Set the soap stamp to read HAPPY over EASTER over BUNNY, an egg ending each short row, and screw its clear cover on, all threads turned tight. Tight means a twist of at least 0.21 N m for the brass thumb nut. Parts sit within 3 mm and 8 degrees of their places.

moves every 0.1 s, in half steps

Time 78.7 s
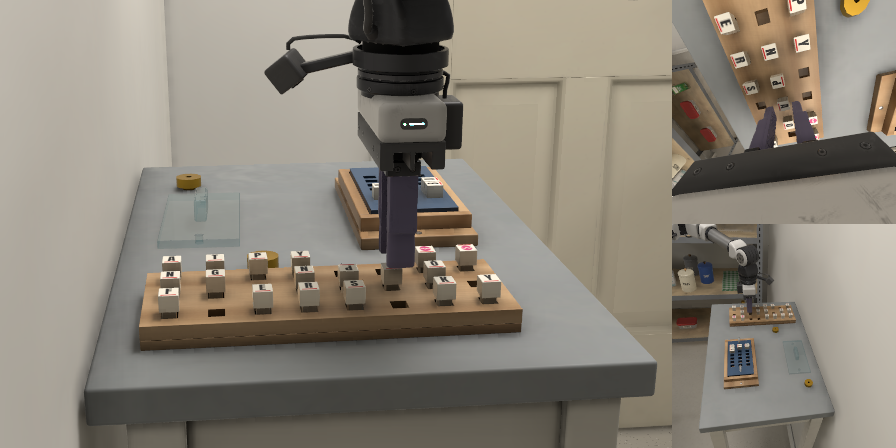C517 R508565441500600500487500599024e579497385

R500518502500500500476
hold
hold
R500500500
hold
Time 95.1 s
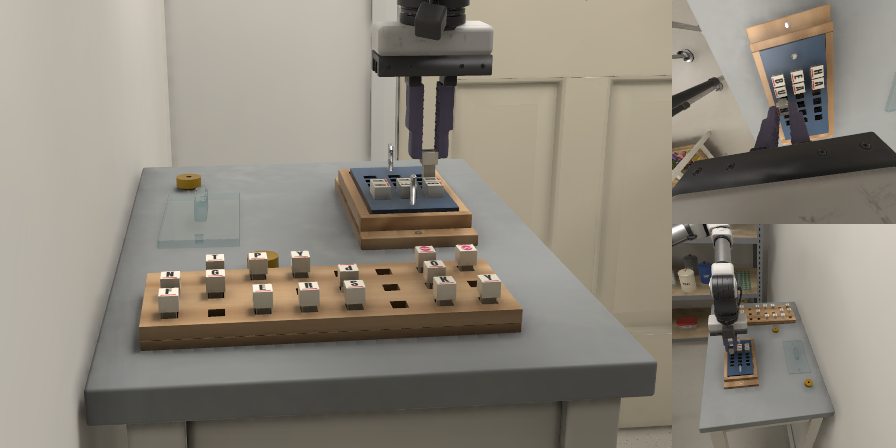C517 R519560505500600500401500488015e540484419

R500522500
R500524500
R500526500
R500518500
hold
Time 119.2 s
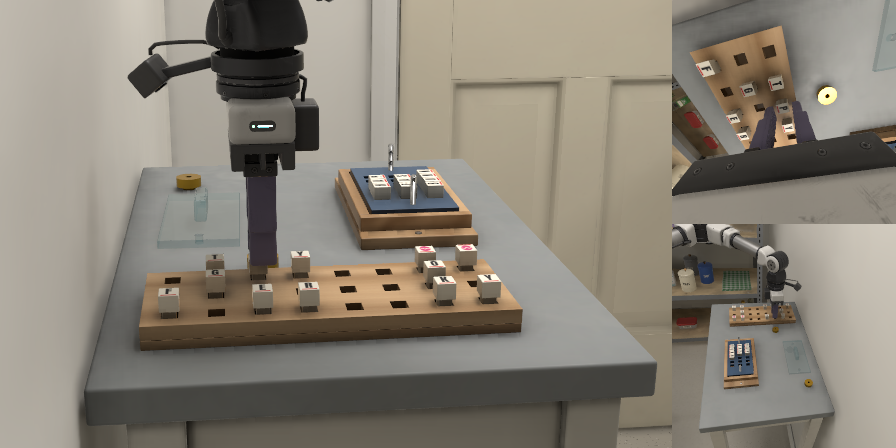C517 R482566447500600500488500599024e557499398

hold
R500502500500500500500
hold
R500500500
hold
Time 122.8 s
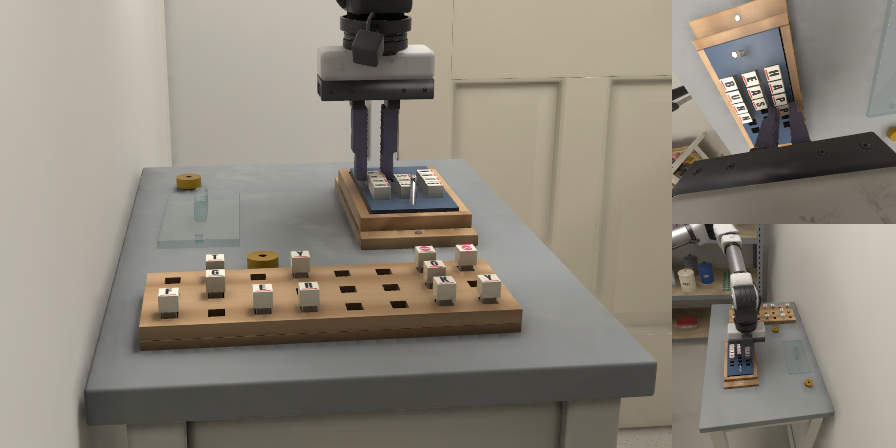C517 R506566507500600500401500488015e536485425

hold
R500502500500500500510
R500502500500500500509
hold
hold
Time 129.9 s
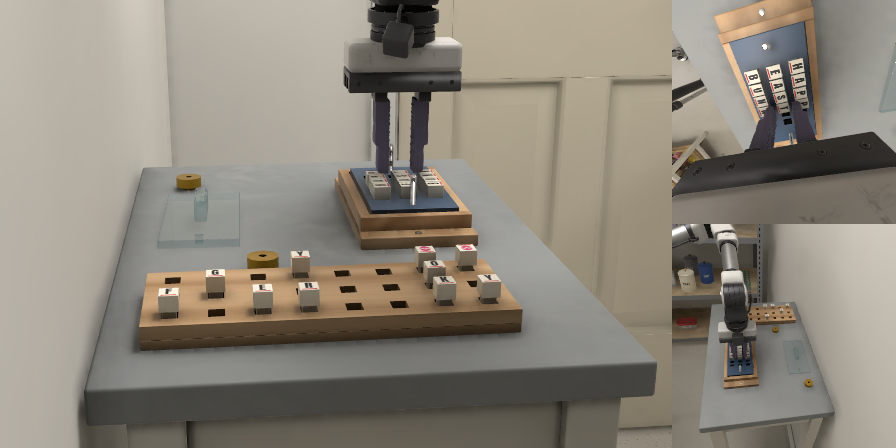C517 R512564508500600500401500488024e537484424

R498472496500502500500
R495452486500508500500
R480460447500530500500
R467484411500554500500
R460498394500568500500
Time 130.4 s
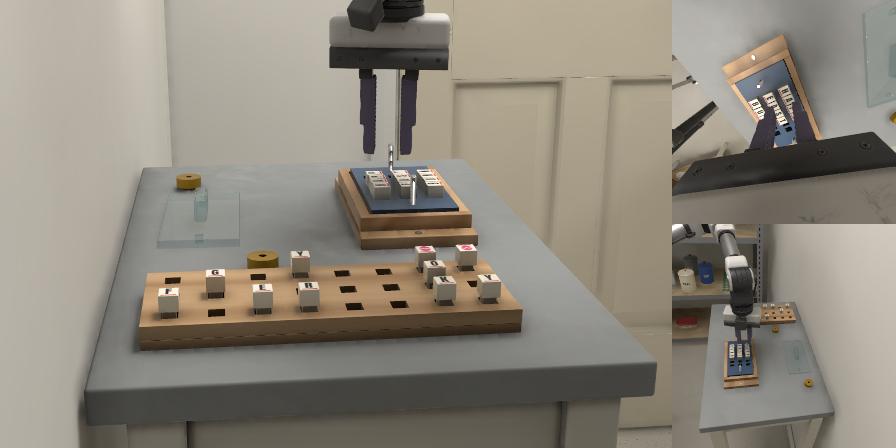C517 R508557496500600500401500514024e543482416

R462500400498572500500
R465500409498574500500
R467502411498576500500
R467502413500576500500
R467500413500574500500
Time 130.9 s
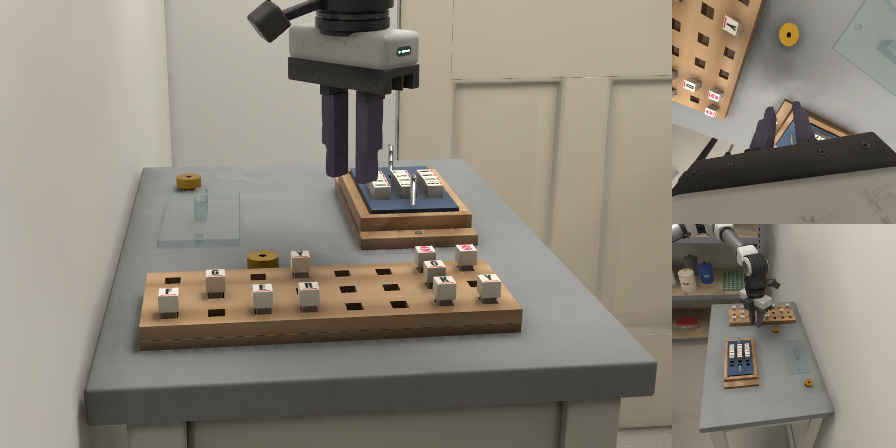C517 R499557473500600501430500571024e553488402

R467500411498574502500
R467502409498574502500
R467508409498568500500
R469514415500558500500
R478526441498542500500
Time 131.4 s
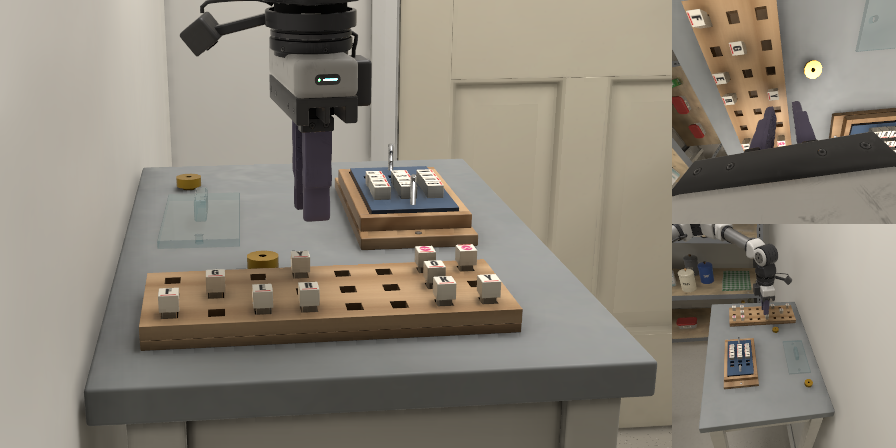C517 R492558452500600500476500597024e562493395

R489530470498526500500
R496522492500512500500
hold
R500502500
hold
hold
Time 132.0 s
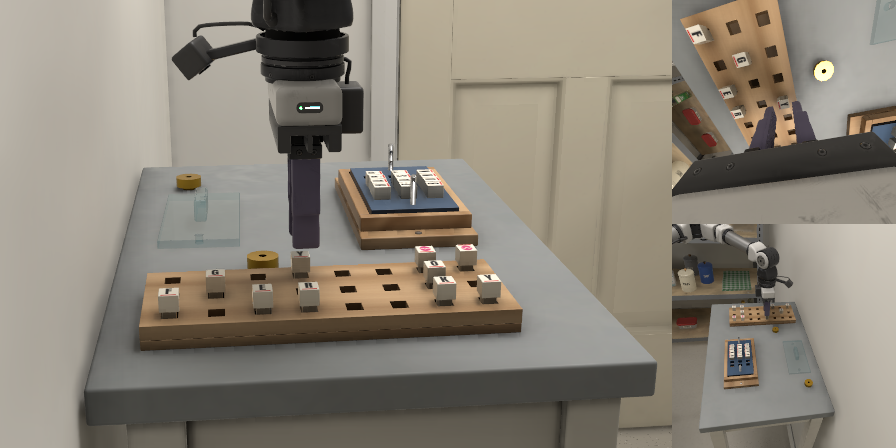C517 R490563448500600500487500599024e562496394

hold
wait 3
R500510502
R502522502
R502524500
R500518500500500500476
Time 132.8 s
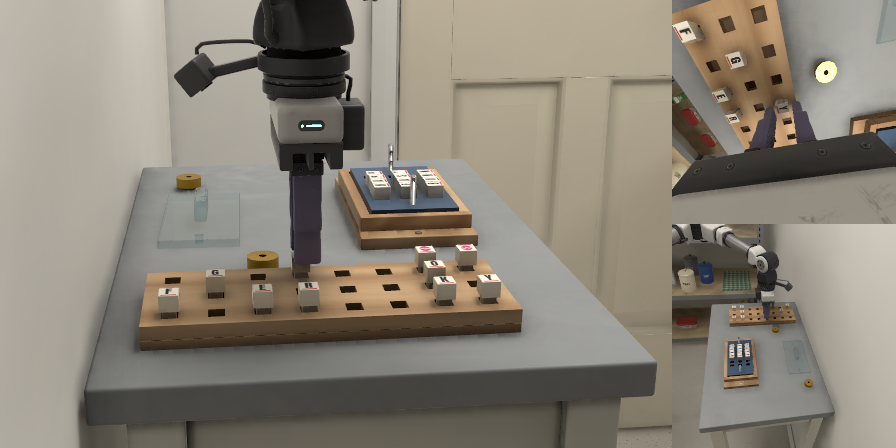C517 R490566448500600500487500599024e562498394

R498510500
R500504500
hold
hold
hold
R500494500
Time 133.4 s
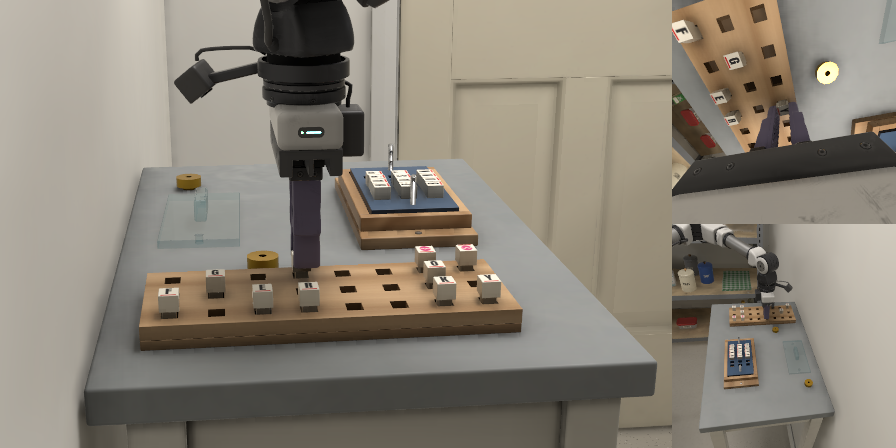C517 R490567448500600500487500599015e562498394

R500468500500498500500
R502440508500492500500
R516426541500470500500
R533434579500446500500
R544458604500430500500
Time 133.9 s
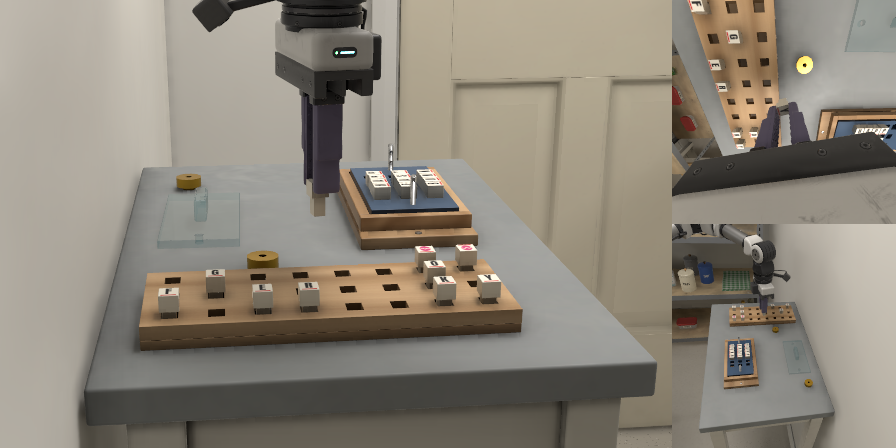C517 R495553459500600500462500593015e561490396

R548484610500424500500
R548498608502422498500
R546500604502420498500
R544500604502420500500
R544500604502420500500
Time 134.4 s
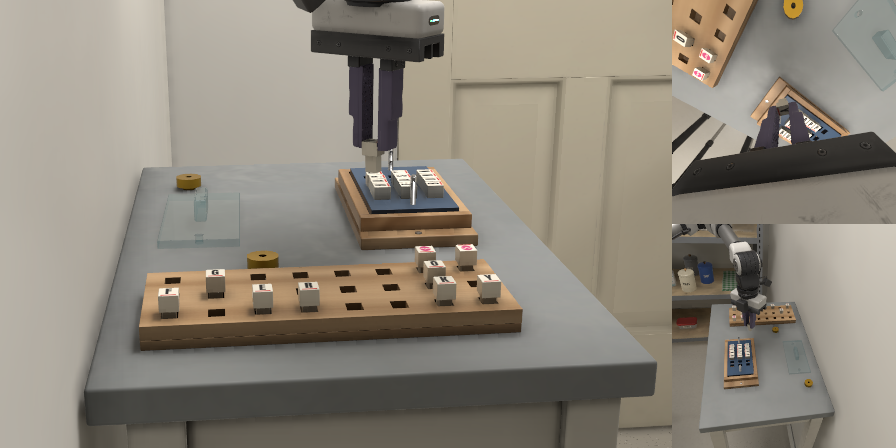C517 R507552486500600500412500547015e551482406

R548500610502420500500
R550500612502422498500e445490570
R548506610502432498500e443510570
R540512596502446500500e449514566
R526526559500466500500
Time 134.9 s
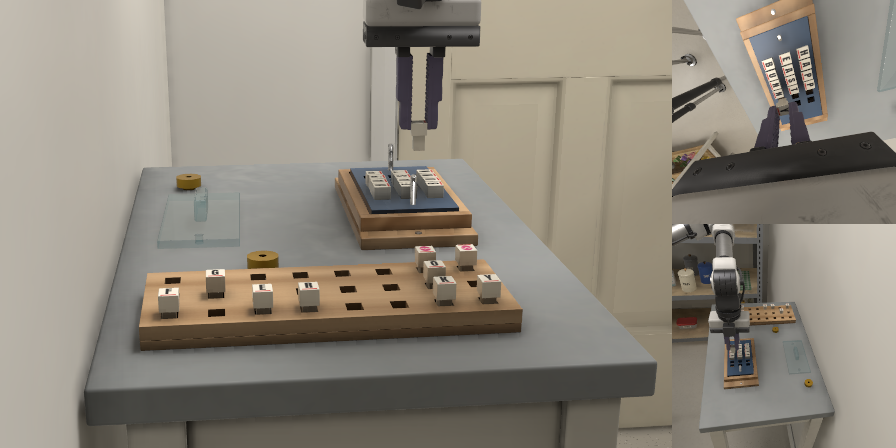C517 R518554512500600500400500491015e538480423

R511534524500484500500
R502528504
hold
hold
hold
R500500498
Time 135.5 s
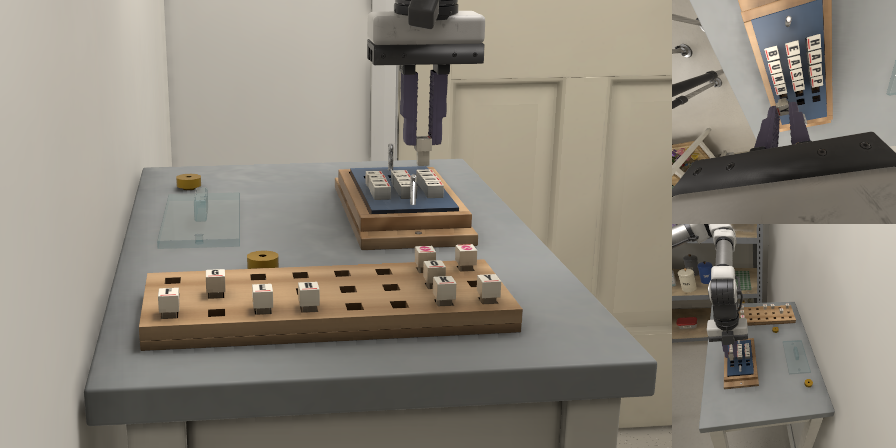C517 R519558513500600500401500488015e536482426

hold
R500500496
hold
hold
hold
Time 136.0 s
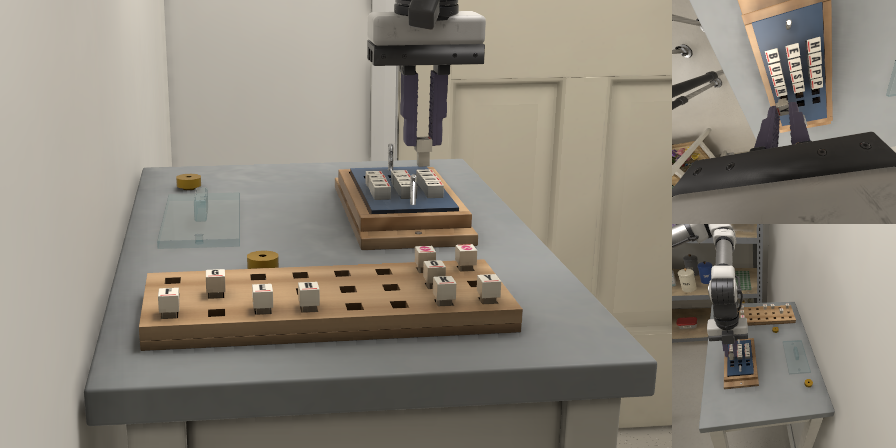C517 R519558513500600500401500488015e536482425

R498512502
R498524502
R500526502
R500522500
R500524500
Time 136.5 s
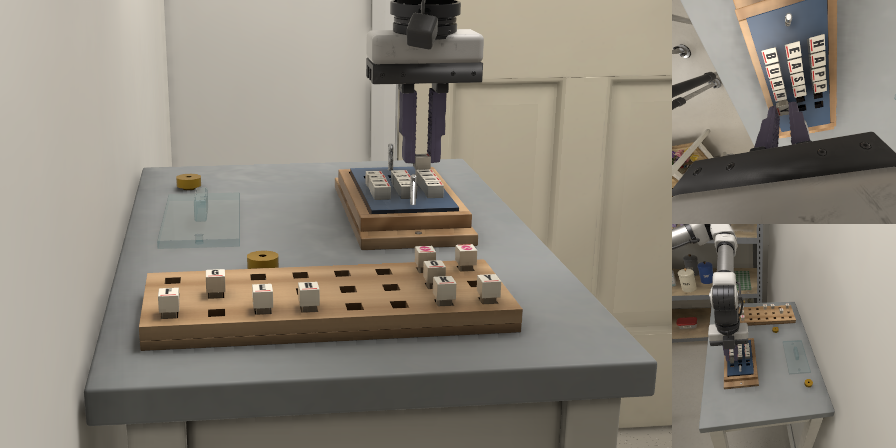C517 R518563513500600500401500488015e535484426

R500526500
R500518500
hold
hold
R500502500500502500510
R500502500500502500509
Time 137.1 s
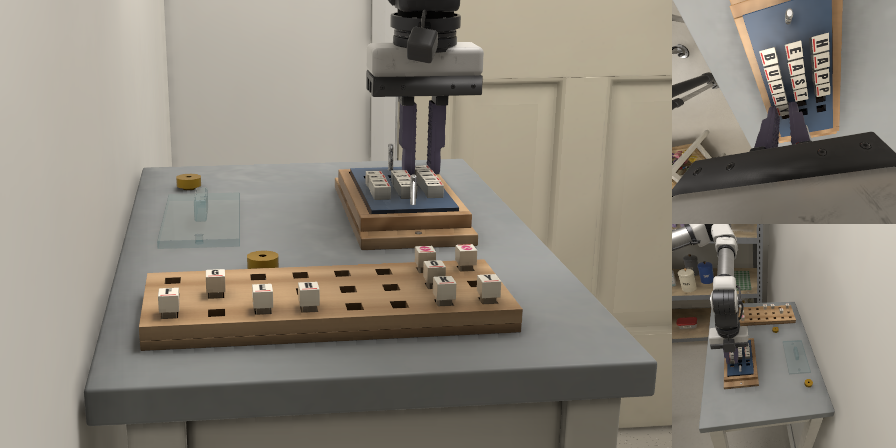C517 R518566513500600500401500488015e534486427

hold
hold
hold
hold
R500482500
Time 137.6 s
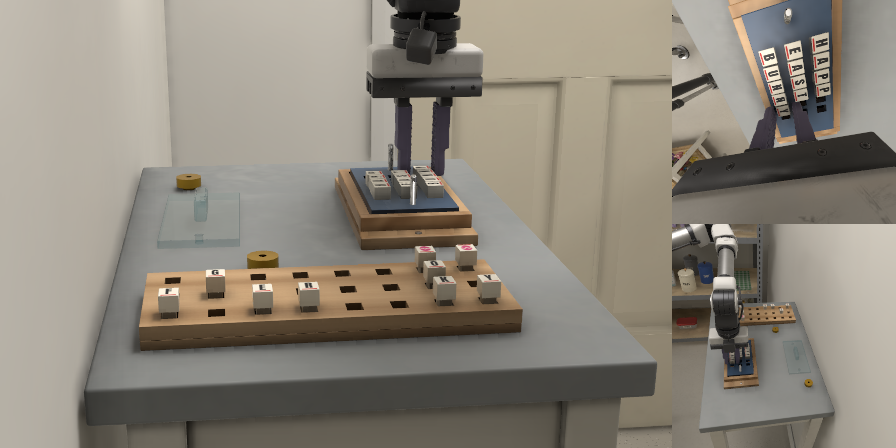C517 R518566513500600500401500488024e534486427

R500450498
R503442468500512500500
R507466416500536500500
R511492374500558500500
R513500362500572500500
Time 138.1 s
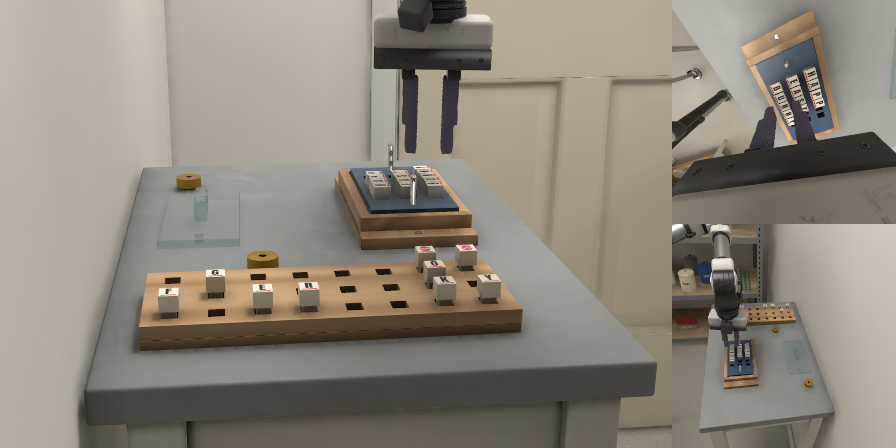C517 R520558499500600500401500510024e545483413

R513500368500576500500
R513500376498578500500
R513500378498580500500
R513502380498580500500
R513502378498580500500
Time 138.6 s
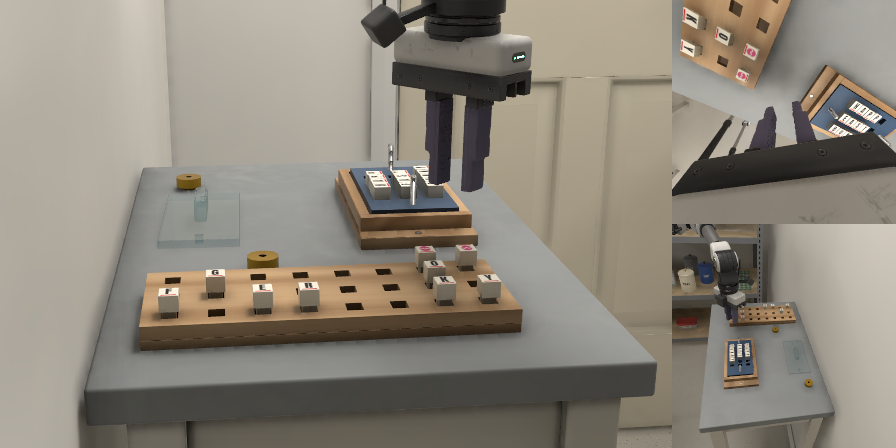C517 R523558467500600501430500571024e571488390

R513500374498580500500
R511502374498574500500e608528458
R510506382498562500500
R509516408498546500500
R506528444498530500500
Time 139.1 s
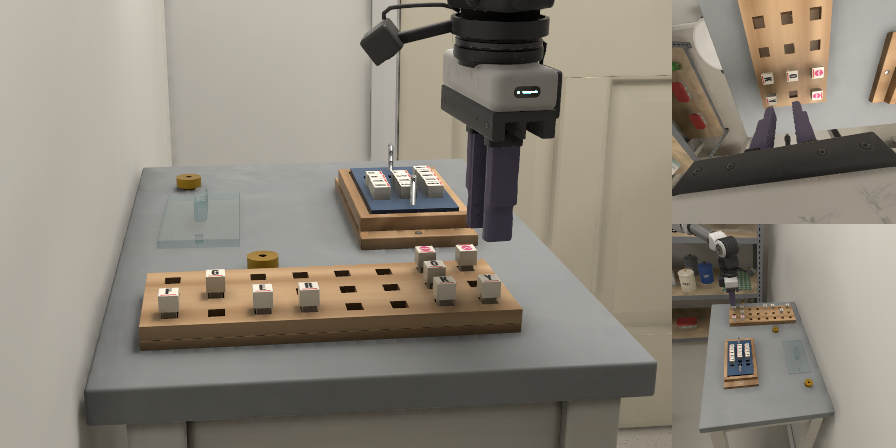C517 R526559437500600500480500598024e597494381

R503528476498516500500
hold
R500504498500502500500
R500500500
hold
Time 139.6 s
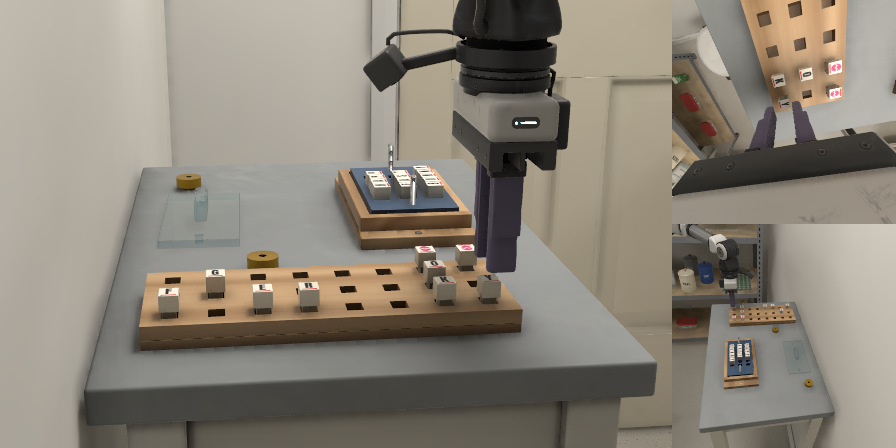C517 R526563434500600500488500599024e599497380

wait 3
R500500502
hold
R500500502
hold
hold
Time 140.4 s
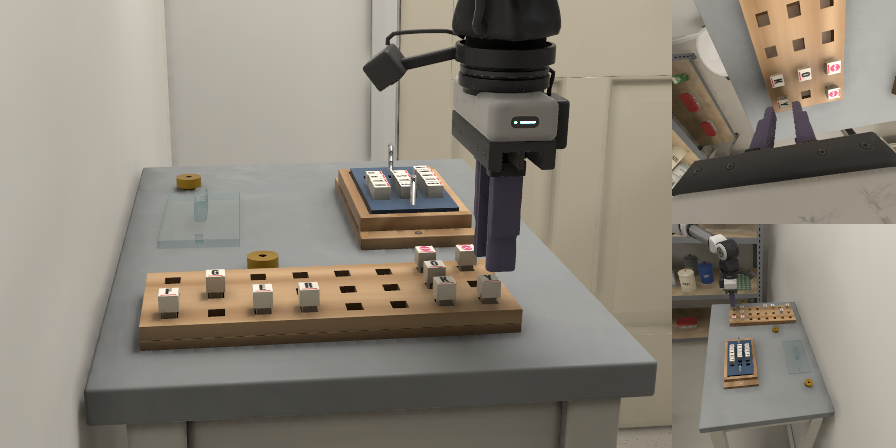C517 R526563435500600500488500599024e598496380

R502510500
R502522502
R502526502
R500520500500500500476
hold
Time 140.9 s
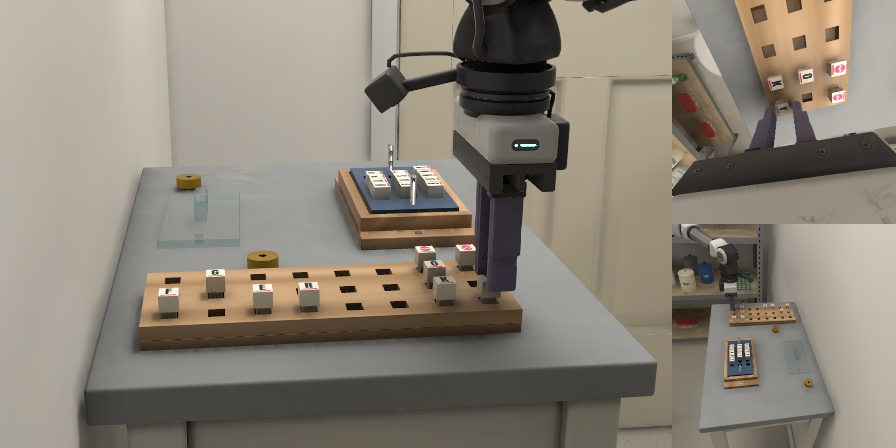C517 R527567435500600500488500599024e598499380

hold
R500500500
hold
hold
hold
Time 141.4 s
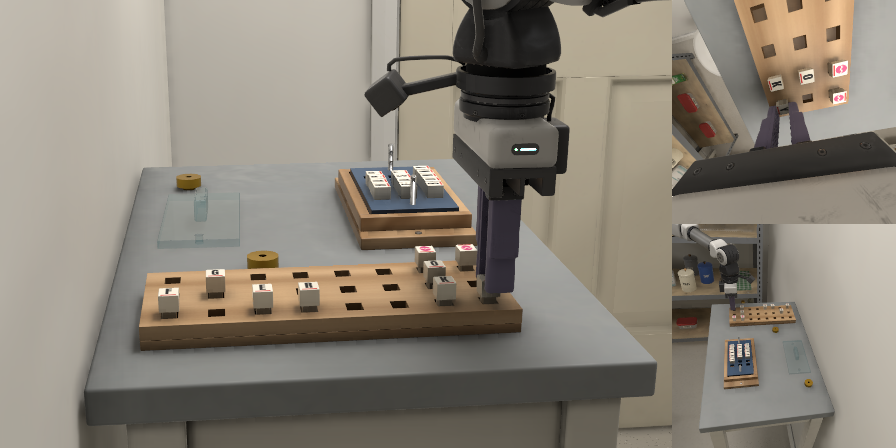C517 R527567435500600500488500599015e598499380

hold
R500496500
R500472500
R498446506500494500500
R491430534500478500500
R481430567500458500500
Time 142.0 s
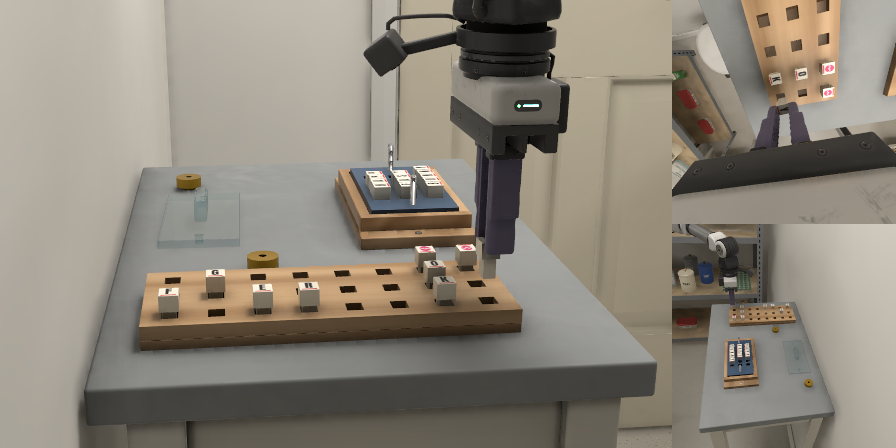C517 R526558437500600500481500598015e597494381

R472454599500444500500
R468480615500436500500
R467498619502430500500
R470500617502428500500
R470500613502428500500
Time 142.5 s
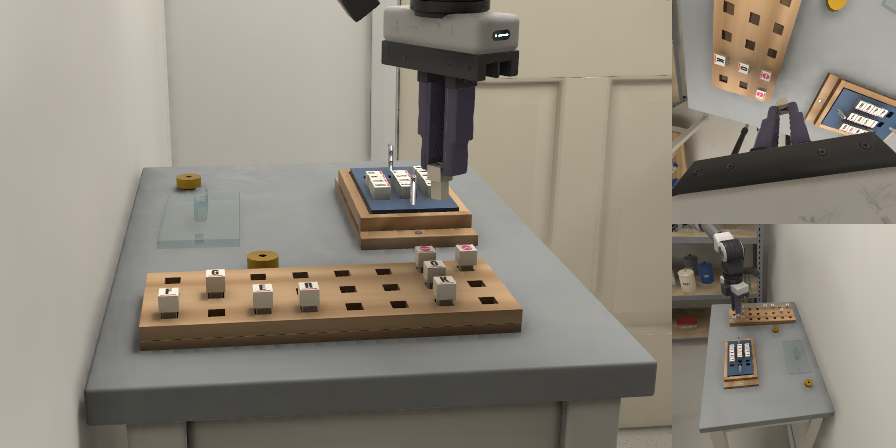C517 R518552464500600499432501573015e571485391

R470500611502428500500
R470500611502426500500
R470500615502428500500
R467500619500430500500
R467502619500434500500
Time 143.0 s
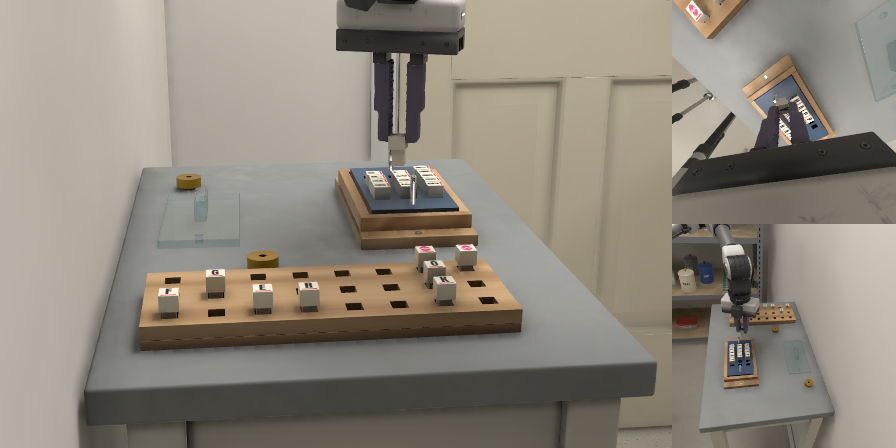C517 R511552490500600500403500525015e547479412

R472508607502446500500
R477516585502460502500
R486526550502476502500
R495532518
R500524500500498500500
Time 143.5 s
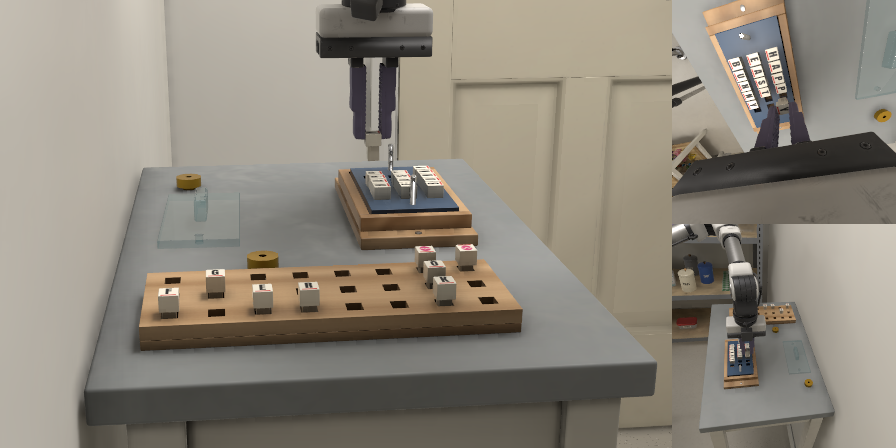C517 R505557512500600500401500488015e536480428

hold
hold
hold
R500512500
R498524500
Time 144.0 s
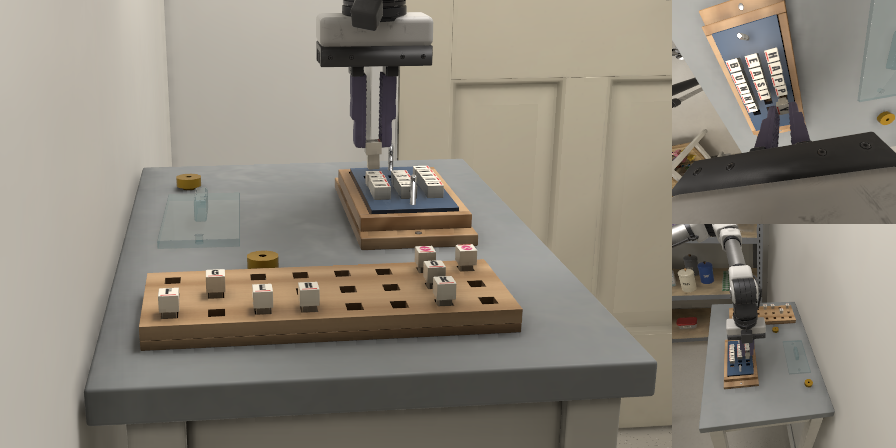C517 R506558511500600500401500488015e535481428

R498528500
R498522500
R500522500
R502526500
R502518500
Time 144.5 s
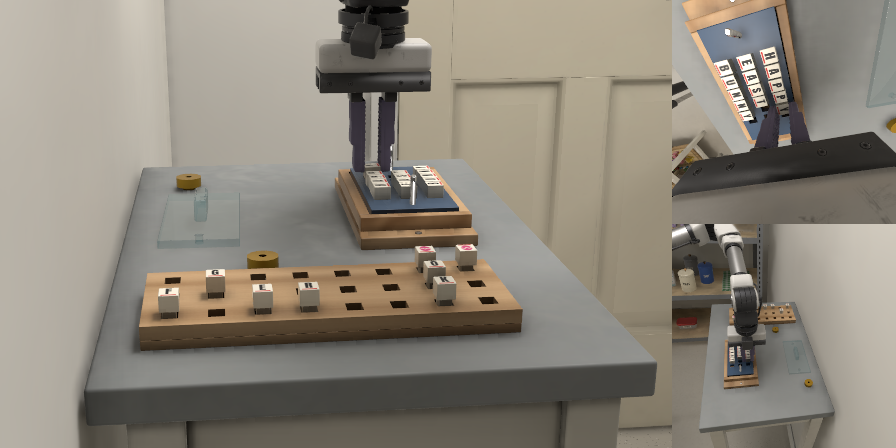C517 R505565512500600500401500488015e534484429

hold
R500504498
hold
R500504498500500500510
R500504498500500500509
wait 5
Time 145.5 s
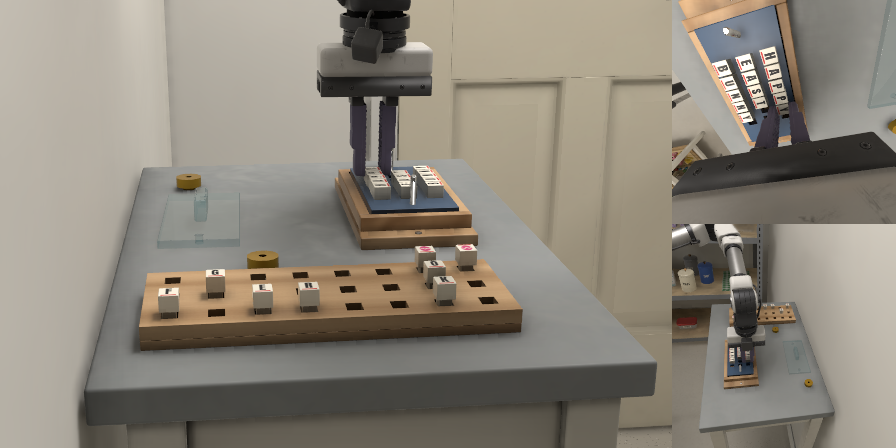C517 R505566512499600500401499488015e534484429

hold
hold
hold
R500494500
R498470500
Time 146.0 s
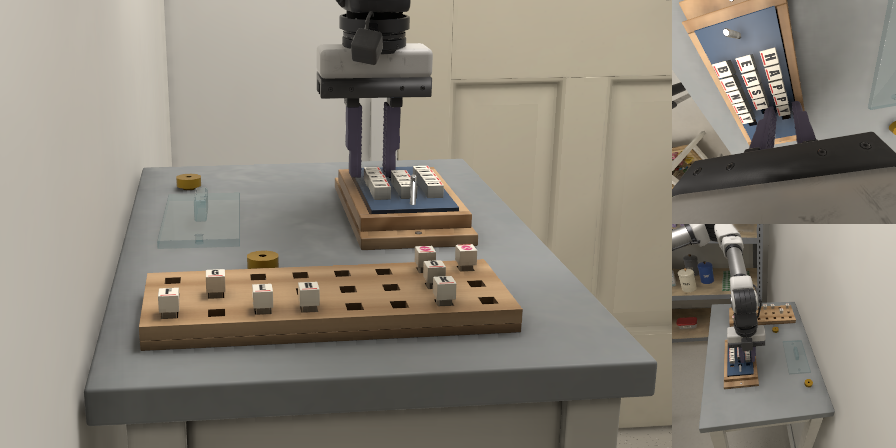C517 R506565511500600500401500488024e534485428

R496448492500502500500
R488452455500518500500
R477476413500536500500
R470494383500552500500
R469500377500562500500
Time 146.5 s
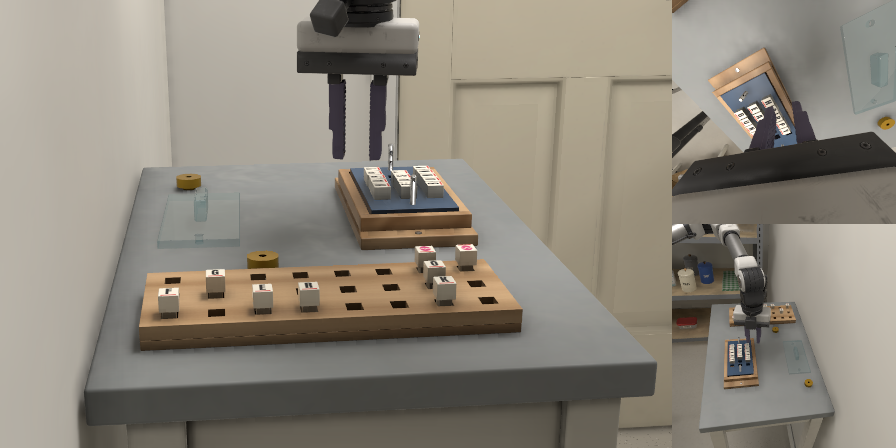C517 R501558493500600500401500515024e542482417

R471500377498568500500
R471500381498570500500
R470500385498572500500
R470500387500572500500
R470502387500572500500
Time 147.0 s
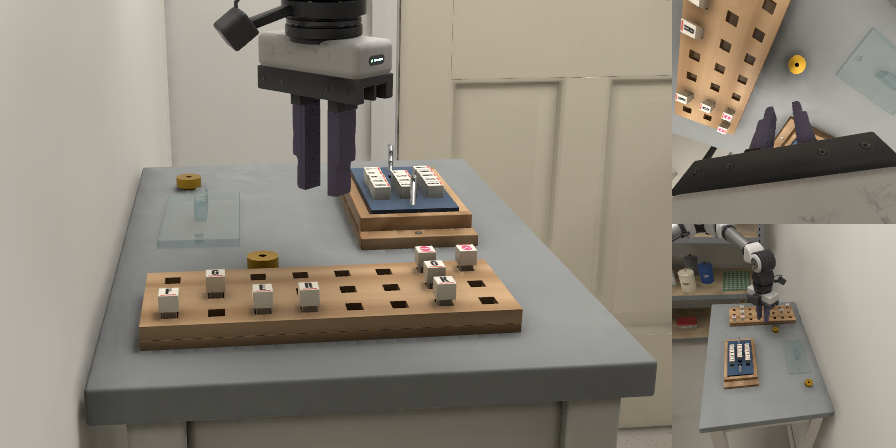C517 R493558464500600501429500570024e555487401

R470502383498572500500
R471502381498572500500
R471502381498568500500
R474506393498556500500
R477514411498544502500
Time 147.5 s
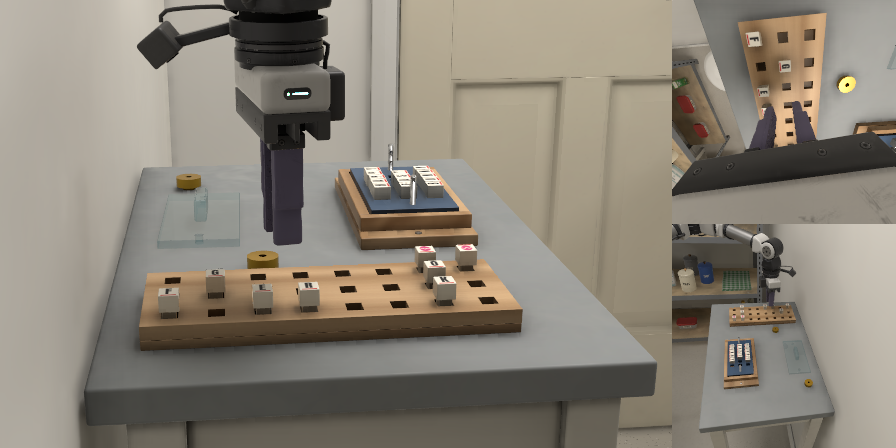C517 R486558435500600500477500597024e565493393

R484524443500528502500
R493530472500516500500
R498522492498508500500
hold
hold
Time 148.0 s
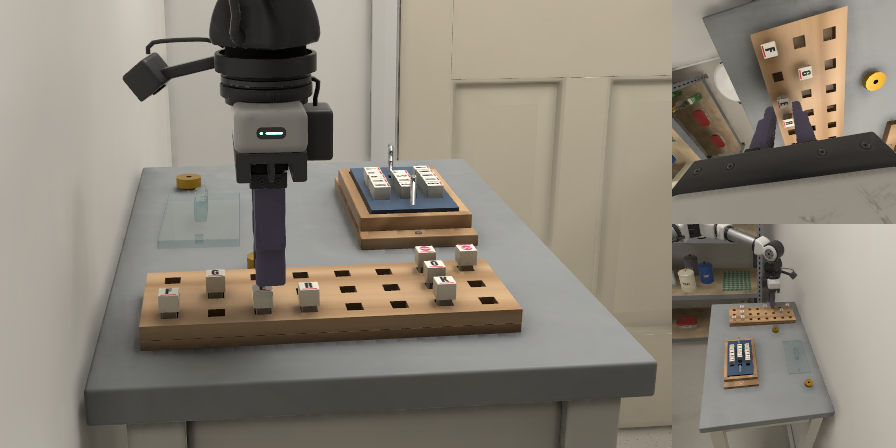C517 R484563429500600500488500599024e566496391

hold
R498508500
R496514500
R496516502
R498514502500500500476
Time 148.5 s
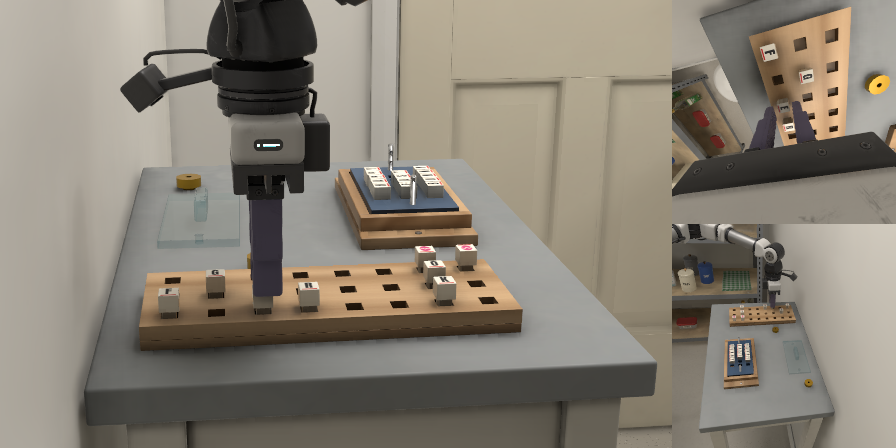C517 R484565429500600500488500599024e566497392

hold
hold
hold
hold
hold
R500496500
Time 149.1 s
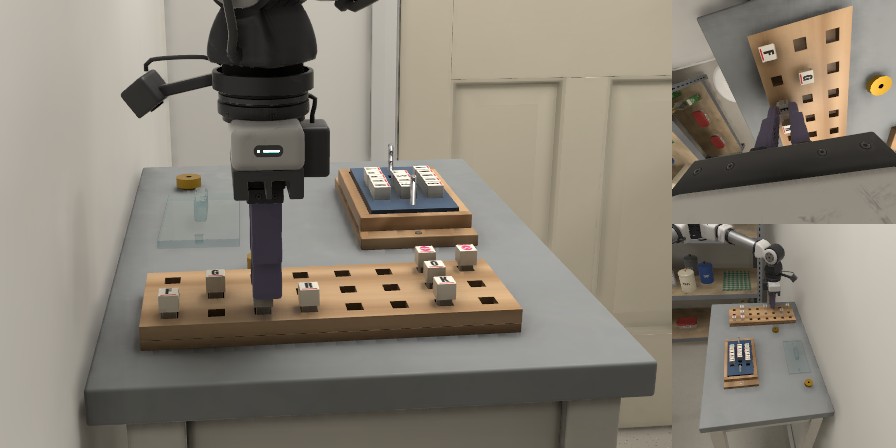C517 R484566429500600500488500599015e566498392

R500470500500498500500
R502442506502494500500
R513428537502478500500
R525432573500460500500
R536456605500446498500
